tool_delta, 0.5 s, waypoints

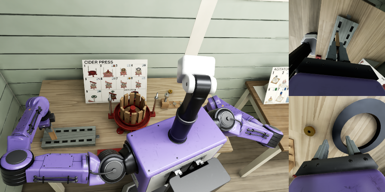R 503 1156 742, 0 100 0, 65 0 -76, 55. L -402 1008 555, -1 100 0, -25 -1 97, 11. Base. Camera 1198, 7 78 63, 100 -9 0

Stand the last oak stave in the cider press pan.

R500500500 L307487400501499437489 B500500500
